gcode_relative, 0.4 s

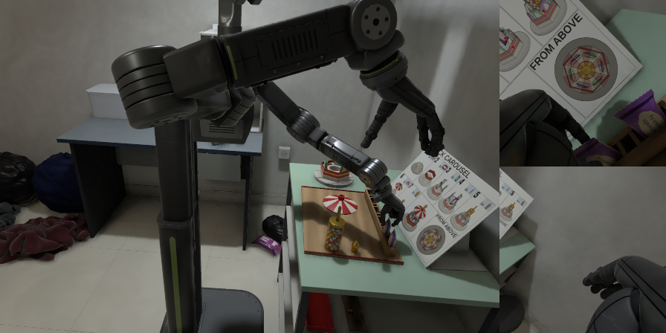R 370 -433 521, 0 0 -100, 100 0 0, 81, tips 13 -10 103, 18 89 104, 3 90 105, -11 90 102, -24 88 86. L 601 -29 76, -3 1 -100, -100 6 4, 10, tips 13 -24 105, 13 -55 106, 6 -37 62, -8 -34 55, -18 -33 50. Base. Camera 139 -934 720, -1 89 -45, 100 4 5

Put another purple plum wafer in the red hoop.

T2 G91 G1 X0.0 Y0.0 Z0.0 A0.0 B0.0 C0.0 S0.1
T2 M100 (thumb) 0.1 -4.3 0.0
T2 M100 (index) 1.0 5.4 0.1
